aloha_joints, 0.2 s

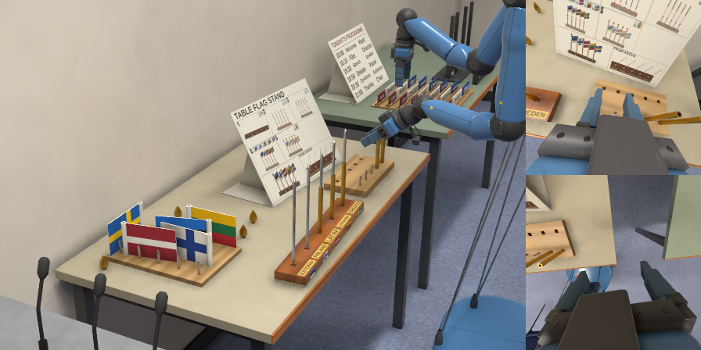R joints 20 21 95 0 -115 -20, 519 -373 1033, 0 0 -100, 0 -100 0, 94. L joints -32 -6 97 -32 -47 45, 525 43 945, 79 -3 -61, -1 -100 4, 40. Torso joints 817. Base. Camera -108 2367 1865, 36 -84 -40, -92 -39 -1
[-0.550, -0.109, 1.690, -0.554, -0.816, 0.777, 0.42, 0.344, 0.360, 1.653, -0.001, -2.010, -0.344, 1.00, 0.817, 0.000, 0.000, 0.000]

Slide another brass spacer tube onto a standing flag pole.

[-0.631, -0.034, 1.632, -0.544, -0.811, 0.787, 0.42, 0.345, 0.360, 1.653, 0.000, -2.010, -0.345, 1.00, 0.817, 0.000, 0.000, 0.000]
